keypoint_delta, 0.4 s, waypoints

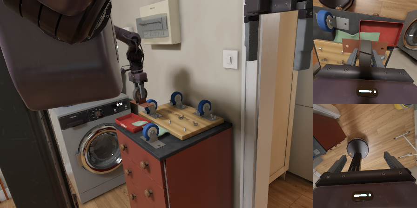R 197 72 391, 0 100 0, 22 0 -97, 110. L -123 326 1120, 0 100 0, -59 0 81, 41. Base. Camera 513, -4 33 94, 99 11 0

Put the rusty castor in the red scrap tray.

R500500500500500500500500500 L436515540503500491493500509 B500500500
